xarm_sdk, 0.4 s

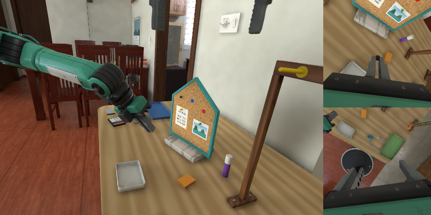R 373 -431 468, 0 0 -100, 0 -100 0, 110. L 585 -224 166, 46 -39 -80, -17 -92 35, 8. Camera 144 -509 446, 81 45 -37, 50 -86 5
right.set_servo_cartesian([373.0, -430.8, 467.8, -179.9, 0.1, 0.1])
right.set_gripper_position(850)
left.set_servo_cartesian([584.9, -223.8, 166.0, 156.4, -29.4, 1.4])
left.set_gripper_position(62)

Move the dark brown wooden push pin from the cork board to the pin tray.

right.set_servo_cartesian([373.0, -430.9, 467.8, -180.0, 0.1, 0.1])
left.set_servo_cartesian([525.5, -202.9, 94.9, 165.2, -19.8, -2.2])
left.set_gripper_position(0)
